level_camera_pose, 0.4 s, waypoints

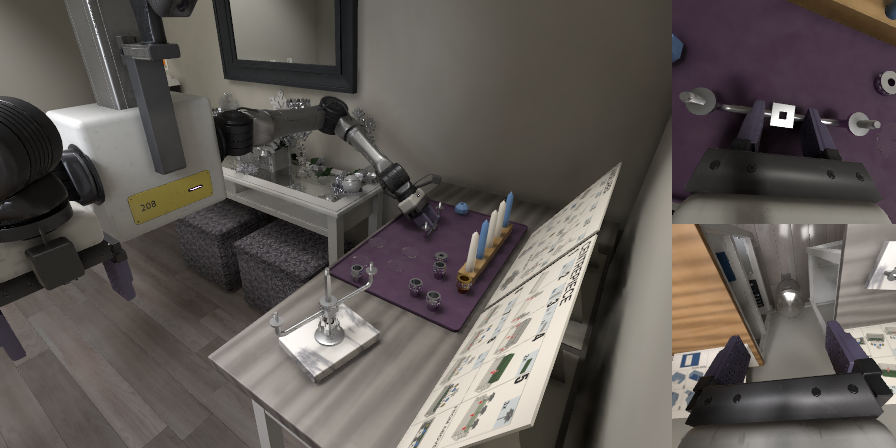R -282 261 297, 0 100 0, 62 0 79, 94. L 278 562 1022, 62 71 -34, -48 0 -88, 46. Base. Camera 593, -1 48 88, 100 2 0
R430565324500600500562500579094 L569641505562571466452500412046 B500500500

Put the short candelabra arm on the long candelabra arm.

R429565324 L570641506562571466452499412046
